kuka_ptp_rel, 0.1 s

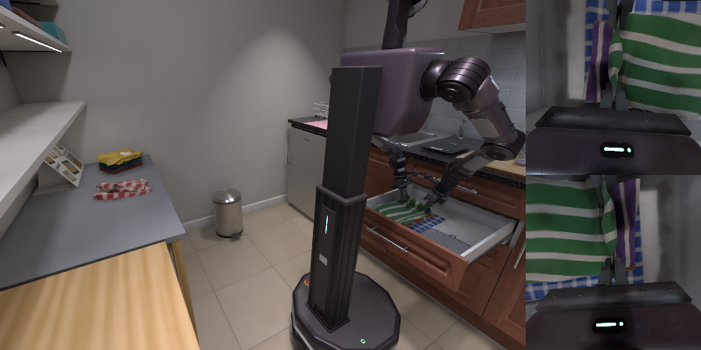R joints 47 18 -92 54 -37 -6 25, 479 -34 682, 9 36 -93, 100 -1 9, 5. L joints 40 23 -77 55 -43 -10 11, 478 82 682, 8 -36 -93, -100 1 -9, 4. Torso joints 814. Base. Camera -788 -621 1356, 44 81 -39, 88 -48 -2

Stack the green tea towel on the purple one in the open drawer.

R: PTP_REL {A1 -0.03, A2 -0.15, A3 0.13, A4 -0.59, A5 0.27, A6 0.69, A7 -0.38}
R: GRIP(20.4)
L: PTP_REL {A1 0.23, A2 -0.31, A3 0.02, A4 -0.70, A5 -0.14, A6 0.29, A7 -0.19}
L: GRIP(18.9)
